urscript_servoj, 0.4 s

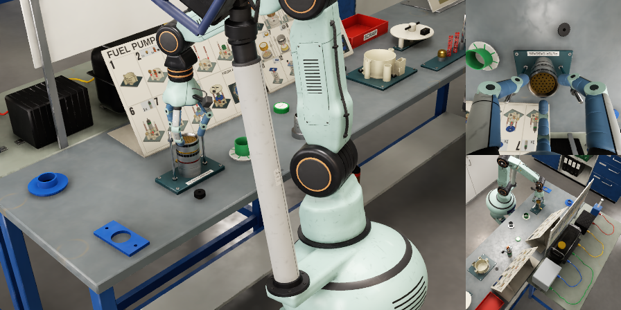R joints -17 -10 118 -4 60 -41, 318 96 124, 0 0 -100, 50 87 1, 54, tips 0 -35 147, 30 18 146, -30 18 147. Torso joints 144. Base. Camera -821 972 910, 64 -57 -51, -69 -72 -5
servoj([-0.3052, -0.1683, 2.0636, -0.0658, 1.0491, -0.7182])
rq_move(157)
set_thumb([0.000, -0.035, 0.147])
set_index([0.030, 0.018, 0.146])
set_middle([-0.030, 0.018, 0.147])
set_torso([0.144])
set_base([0.000, 0.000, 0.0000])

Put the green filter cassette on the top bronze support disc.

servoj([-0.3076, -0.2136, 1.9680, -0.0619, 1.1900, -0.7257])
rq_move(144)
set_thumb([0.000, -0.039, 0.147])
set_index([0.033, 0.020, 0.146])
set_middle([-0.033, 0.020, 0.147])
